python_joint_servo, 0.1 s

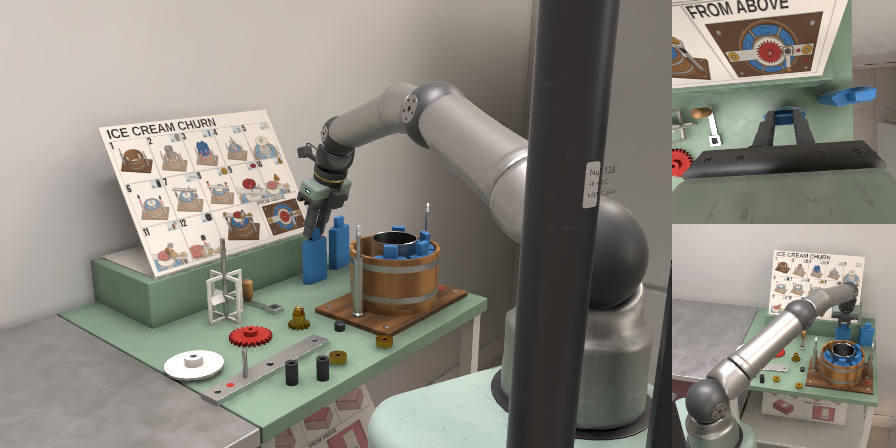R joints 13 70 17 39 -7 55 -28, 827 -65 117, 32 13 -94, 37 -93 0, 25. Torso joints 574. Base. Camera -409 505 512, 86 -43 -27, -45 -89 -1
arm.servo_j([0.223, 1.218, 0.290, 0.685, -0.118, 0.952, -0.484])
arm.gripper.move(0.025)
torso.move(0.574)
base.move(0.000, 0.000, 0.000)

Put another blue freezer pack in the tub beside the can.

arm.servo_j([0.223, 1.211, 0.291, 0.684, -0.118, 0.958, -0.483])
arm.gripper.move(0.012)
